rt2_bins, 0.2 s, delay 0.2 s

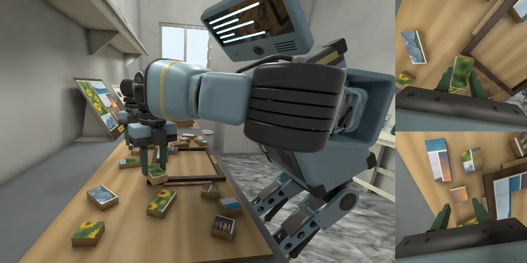R 625 -55 64, 0 0 -100, -100 6 0, 51. L 533 202 74, 0 0 -100, -89 -45 -1, 38. Base. Camera 488 651 291, -15 -96 -25, -99 14 4

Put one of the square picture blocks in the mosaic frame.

0 128 128 128 128 128 128 136 124 108 126 127 128 102 186 128 128 128
